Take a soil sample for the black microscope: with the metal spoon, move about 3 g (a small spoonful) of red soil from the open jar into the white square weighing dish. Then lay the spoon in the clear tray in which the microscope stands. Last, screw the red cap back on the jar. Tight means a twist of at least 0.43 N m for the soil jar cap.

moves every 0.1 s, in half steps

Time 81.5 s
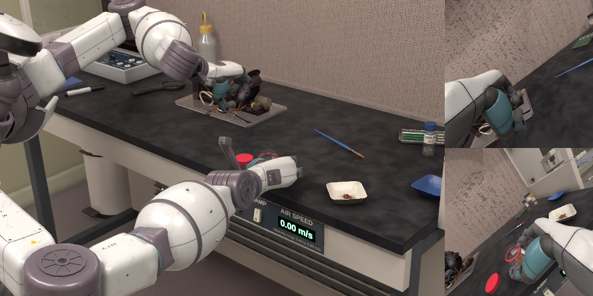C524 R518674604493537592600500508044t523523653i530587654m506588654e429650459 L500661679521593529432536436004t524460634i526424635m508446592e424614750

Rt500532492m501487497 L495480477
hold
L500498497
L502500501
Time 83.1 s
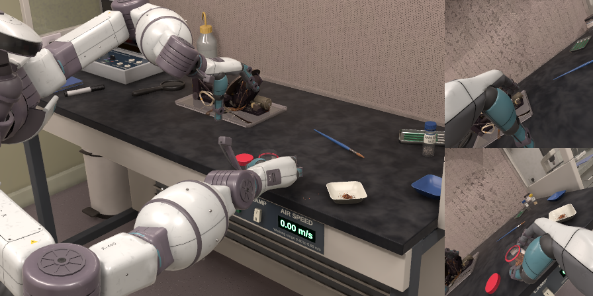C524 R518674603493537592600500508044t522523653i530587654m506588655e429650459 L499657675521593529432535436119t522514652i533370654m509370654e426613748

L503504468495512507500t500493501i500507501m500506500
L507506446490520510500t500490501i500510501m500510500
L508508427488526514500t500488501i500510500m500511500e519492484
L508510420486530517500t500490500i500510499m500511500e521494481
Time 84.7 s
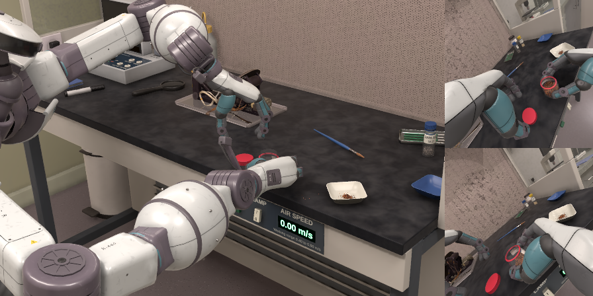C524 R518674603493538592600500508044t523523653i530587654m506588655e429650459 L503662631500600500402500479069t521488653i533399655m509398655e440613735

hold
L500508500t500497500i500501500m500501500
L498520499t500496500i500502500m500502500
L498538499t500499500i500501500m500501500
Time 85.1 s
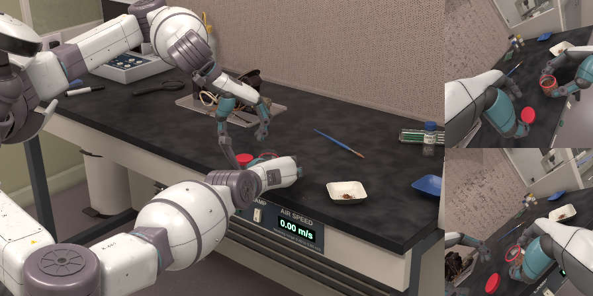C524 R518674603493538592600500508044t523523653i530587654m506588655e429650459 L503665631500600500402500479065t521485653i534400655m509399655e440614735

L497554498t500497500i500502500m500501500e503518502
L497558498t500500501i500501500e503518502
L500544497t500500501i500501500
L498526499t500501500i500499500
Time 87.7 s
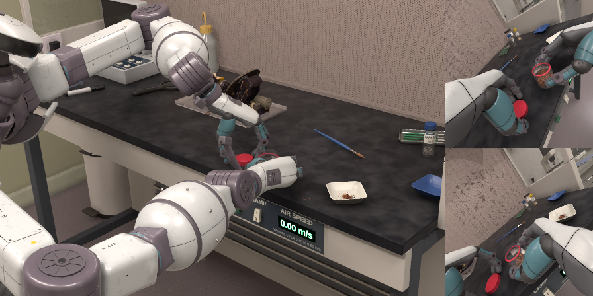C524 R518674603493537592600501508044t523523653i530587654m505587655e429651459 L502677630500600500402500479053t522479653i534405655m509406654e442619735

Lt500496500i500505500m500505500
Lt500496500i500505500m500505500
Lt500496500i500505500m500505500
Lt500496500i500505500m500505500
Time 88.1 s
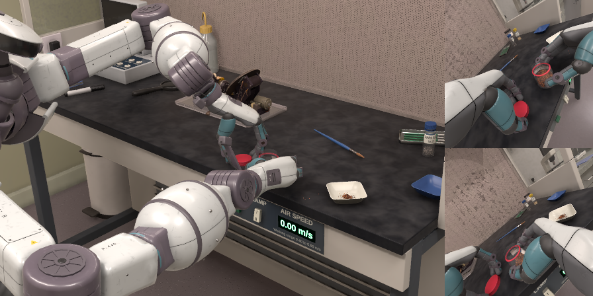C524 R518674603493537592600501508044t523523653i530587654m505587655e429651459 L502677630500600500402500479043t522475653i534411655m509412655e442619735

Lt500501500i500505500m501500500
L502502501t500499500i500501500m500501500
Lt500494499i500502499m500503499
L500504500t501487498i499503499m500506498
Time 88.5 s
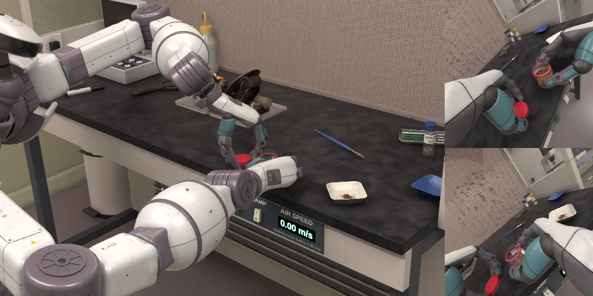C524 R518674603493537592600501508044t523523653i530587654m505587655e429651459 L502677630500600500402500479042t522476654i534414655m509413655e442619735

Lt501485497i499504499m500506498
Li499505499
Lt501486497i499506499m500507498
hold
hold
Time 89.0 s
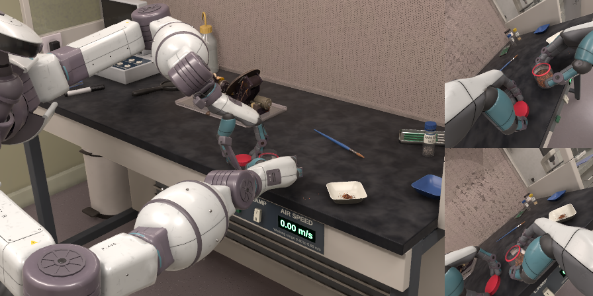C524 R518674603493537592600501508044t523523653i530587654m505587655e429651459 L502677630500600500402500479040t522473653i534413654m509413654e442619735

L500492500
L500478500
L500454500
L501434498e496472499
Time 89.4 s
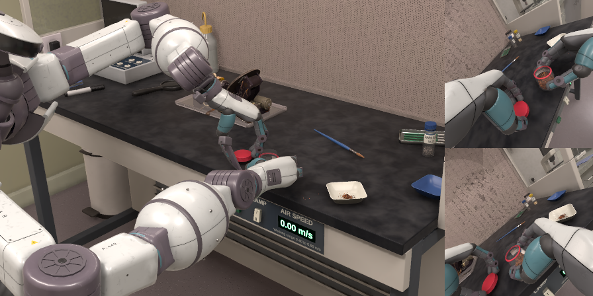C524 R518674604493537592600501508044t523523653i530587654m505587655e429651459 L502674630500600500402500479040t522473653i533413654m509413654e441618735

L505414493e498456489
L510404485499496502500e506452477
L523418460499488502500e530452448
L540440433500482500500e553454415
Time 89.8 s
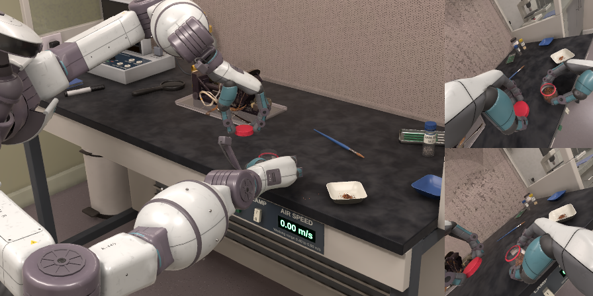C524 R518674604493538592600500507044t523523653i530587654m505587655e429651459 L505654627500600499403499475040t522473653i533413655m509413654e443608730

L552468412503476500500e568462391
L555488409503474500500e567474385
L547510423501478498500e554490403
L535530444501484498500e539502427
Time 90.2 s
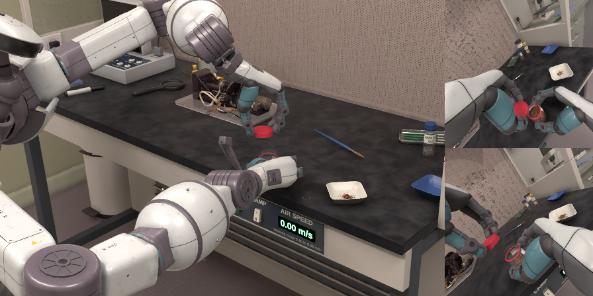C524 R518674603493537592600501508044t523523653i530587654m505587655e429651459 L515650609499600500409499459040t522473653i533413655m509413654e456603708

L519538469498490499500
L507536490
L499524502
hold
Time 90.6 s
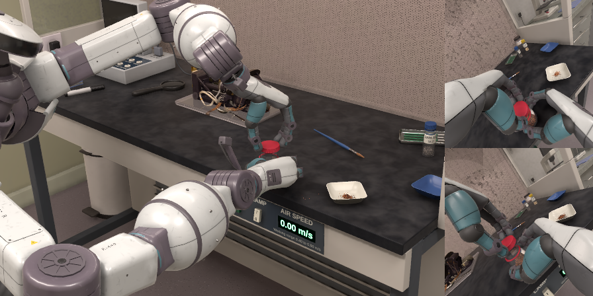C524 R518674603493537592600501507044t523523653i530587654m505587655e428650459 L518657605499600499411499455040t522473653i533413655m509413654e460605703

L500500500
hold
hold
L498502503
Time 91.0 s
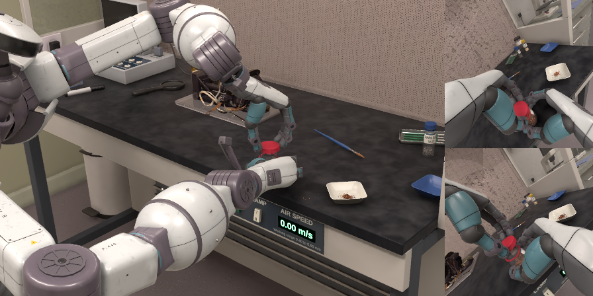C524 R518674603493537592600501508044t523523653i530587654m505587655e429651459 L518657605499600499411499455040t522473653i533413655m509413654e460606703

L497504505
L498506506
L498506506t499487498
L498508503
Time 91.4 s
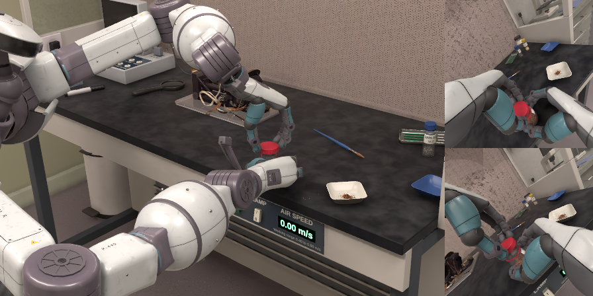C524 R518674603493537592600501508044t523523653i530587654m505587655e429651459 L517658606500600499411499455040t522473653i533413655m509413654e459606705

L499508502
L499508502
L500508500
Rt500532492 L500508500
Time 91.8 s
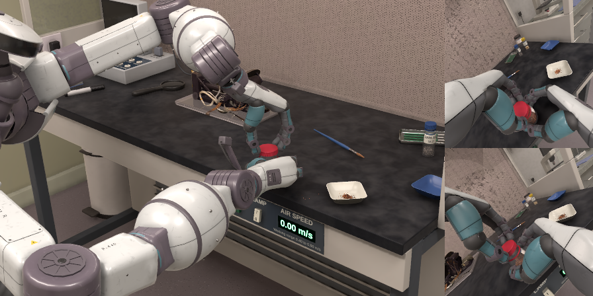C524 R518674603493537592600501508044t523523653i530587654m505587655e429651459 L517660606499600499411499455040t521473653i533414654m509413654e460607705

L500508500
L500510500t501486497
L500500500
hold
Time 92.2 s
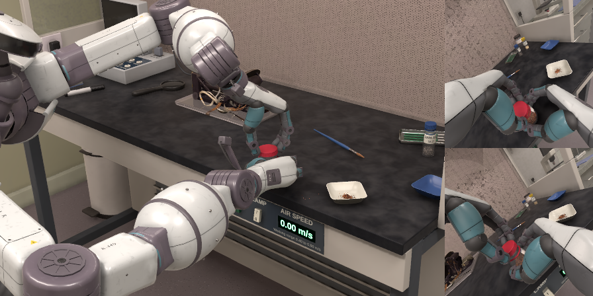C524 R518674604493538592600500508044t522523653i530587654m505587655e429651459 L517660606500600499411499455039t521473653i533414654m509413654e460608705

hold
hold
hold
hold
L503500500
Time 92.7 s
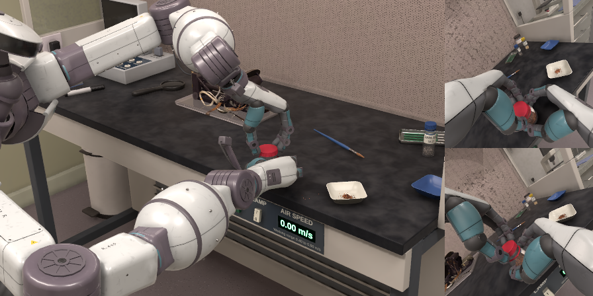C524 R518674603493537592600501508044t522523653i530587654m505587655e429651459 L517660606500600499411499455039t521473653i533414654m509413654e460608705

L503498500
L503498500
L502498501
L502500501t502486498
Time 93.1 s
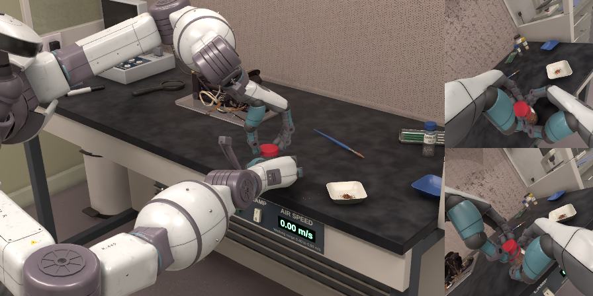C524 R518674603493537592600501508044t522523653i530587654m505587655e429651459 L518660607499600499411499455040t521473653i533414655m509413654e460607705

L500504500
L500508500
L500510500
L500510500
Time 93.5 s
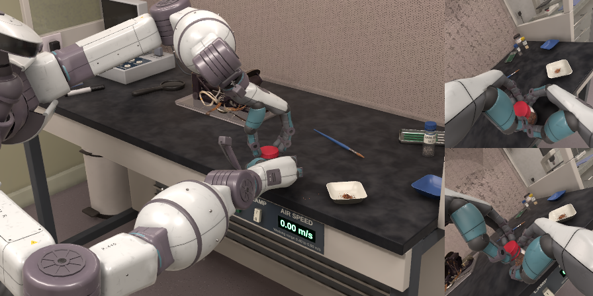C524 R518674603493537592600501508044t522523653i530587654m505587655e429651459 L517661606499600499411499455040t522473653i533414655m509413654e460608705

Rt502532492m501487496 L500510500
R500500500 L500500500
hold
hold
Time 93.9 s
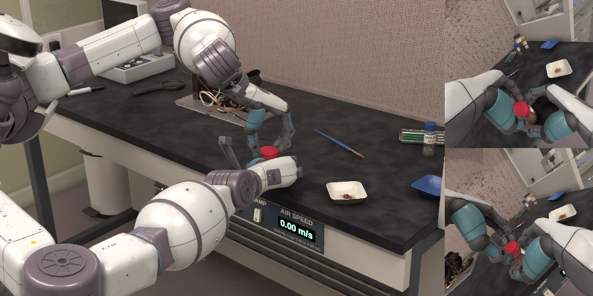C524 R518674604493538592600500508044t522523653i530587654m506587655e429651459 L517661606499600499411499455040t522473653i533414655m509413654e460609705

hold
hold
hold
hold
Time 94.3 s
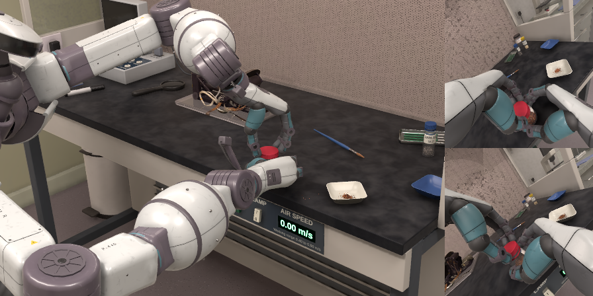C524 R518674604493537592600500508044t522523653i530587654m506587655e429651459 L517661606499600499411499455040t522473653i533414655m509413654e460609705

hold
hold
L500500500500502500500
L500502500500518500500
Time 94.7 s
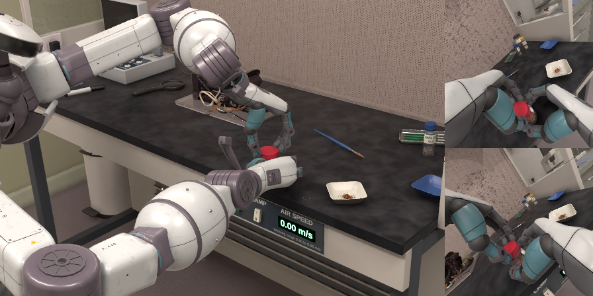C524 R518674603493537592600500508044t522523653i530587654m506587655e429651459 L517661606499600499410499457040t522473653i533414655m509413654e460609705

L500502500500538500500
L500504500500556500500
L502504501498570499500
L500502500498576499500
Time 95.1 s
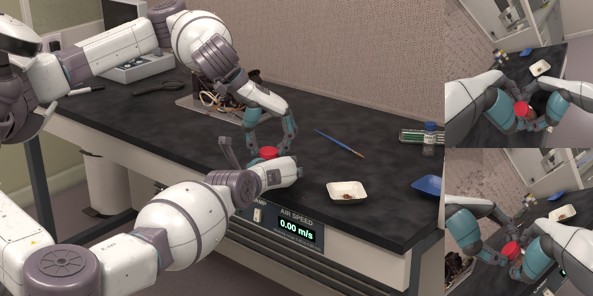C524 R518674603493537592600500507044t522523653i530587654m506587655e429651459 L518661606500600500400500499040t522473653i533414655m509413654e456613714

L499502502497578500500
L500502500496578499500
L500502500496578499500
L500502500496578499500
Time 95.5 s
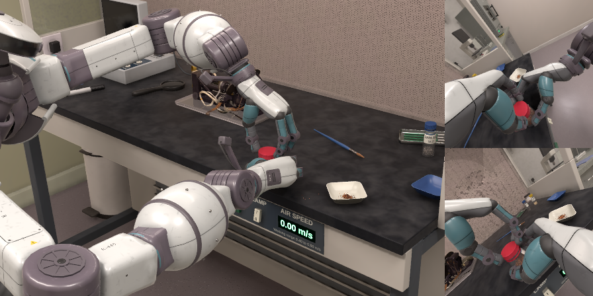C524 R518674603493538592600500507044t522523653i530587654m506587655e428651459 L517661606500600501412500547040t522473653i533413655m509413654e451621725

L501502498497576500500
L503502500497576500500
L501504498497578500500
L501502498497578500500
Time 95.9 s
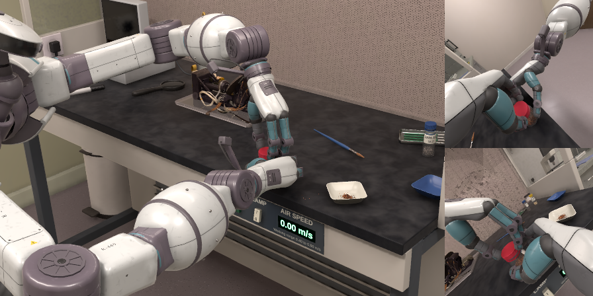C524 R518674603493538592600500507044t522523653i530587654m506587655e428651459 L517662606500600500457500590040t522473653i533414655m509413654e451629726

L501502498497578500500
L501502498497578500500
L501502498497578500500
L500502497499578502500
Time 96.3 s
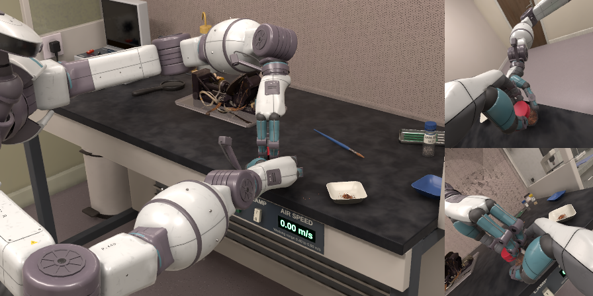C524 R518674603493538592600501507044t522523653i530587654m506587655e428651459 L517662607501600499512501599040t523473653i533414655m509413654e457636718

L500504497499578502500
L500502497500578500500
L500502497502574501500t499486497m499506498
L500502497502564501500
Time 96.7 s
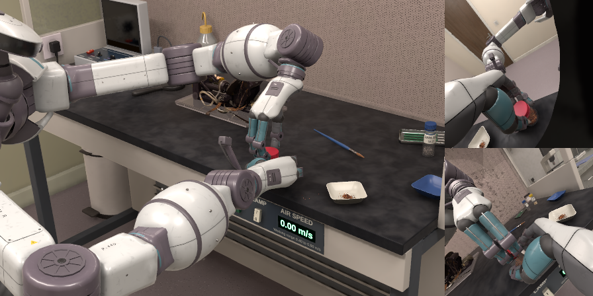C524 R518674603493538592600501507044t522523653i530587654m506587655e428651459 L517662607500600498562501579040t523473653i533413655m509413654e464640704

L500502497502550501500
L501502498502528501500
hold
hold
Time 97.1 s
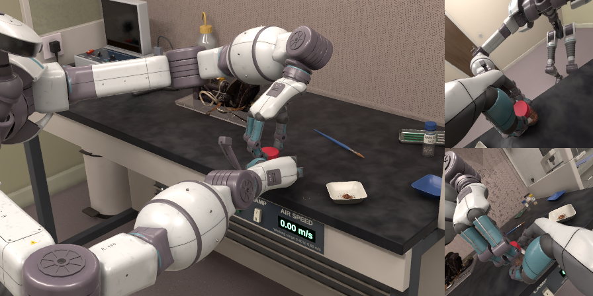C524 R518674603493537592600501507044t522523653i530587654m506587655e428651459 L517662606500600498575501567039t522473653i533413655m508413654e467640697

L500500500500500500500
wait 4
L500500500
Lt498487497
hold
hold
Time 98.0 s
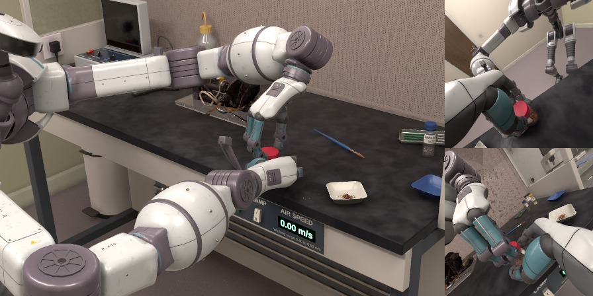C524 R518674603493537592600501508044t522523653i530587654m506587655e429651459 L517662607500600498574501567040t522473653i533413655m508413654e467640697

Lt499492499i500504499m500504499
Lt500499500i500501500m500501500
Lt501500500i500499500m500499500
Lt501500500
Lt500501500i500499500m500499500
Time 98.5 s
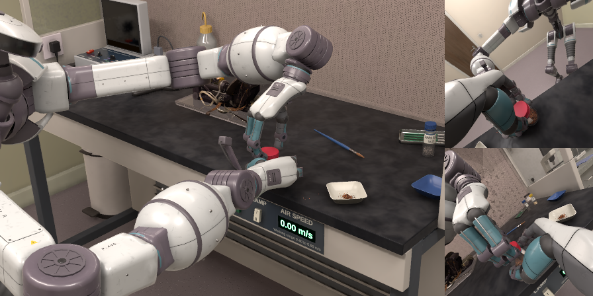C524 R518674603493537592600501508044t522523653i530587654m506587655e429651459 L517662606500600498574501567042t522475653i534413655m508412655e467640697

Li500498500m500499500
Lt500504500i500495500m500496500
Lt499508500i500490500m500492500
Li500492500m500492500
Lt499503500
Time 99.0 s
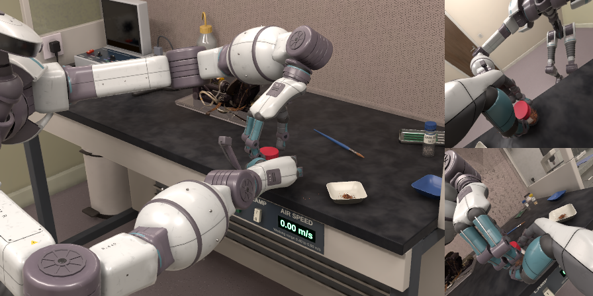C524 R518674604493537592600501508044t522523653i530587654m506587655e429651459 L517662606500600498575501567059t521482653i534403655m508404655e467640697

Li500499500m501498500
hold
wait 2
L500500497502490501500
L501498496502468501500
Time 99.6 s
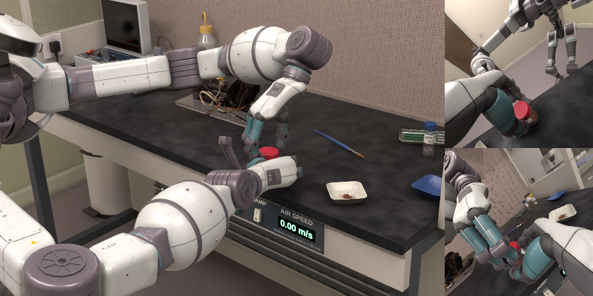C524 R518674604493537592600501508044t522523653i530587654m506587655e429651459 L517662606499600499573501569059t521482653i534403655m509403655e467640697

L500496497500442500500
L500496500500418500500e465500581
L500498500499404502500
L502498501499402502500e452486589
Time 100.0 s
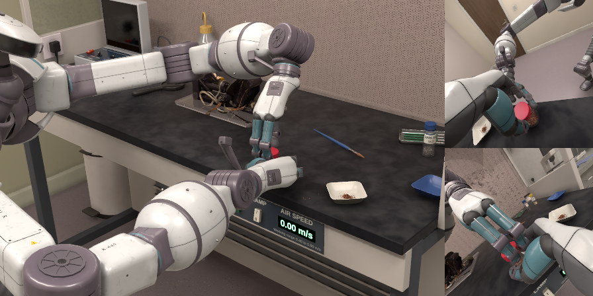C524 R518674603493537592600501507044t522523653i530587654m506587655e429651459 L517662606499600500526500596059t521482653i534403655m509403655e461640711

L502500501497404500500
R500500500 L500500500498408499500
L499502502498412499500e466468547
L502498501498416499500
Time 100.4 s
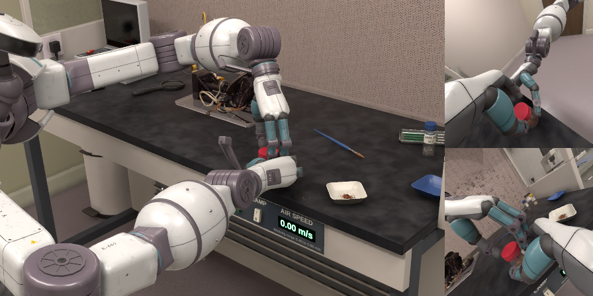C524 R518674604493537592600501508044t522523653i530587654m506587655e429650459 L518662606499600500460500592059t521482653i534403655m509403655e453634724

L500500500498418499500
L500504500500418500500m499499500
L502502501500414500500
L502502501502412501500
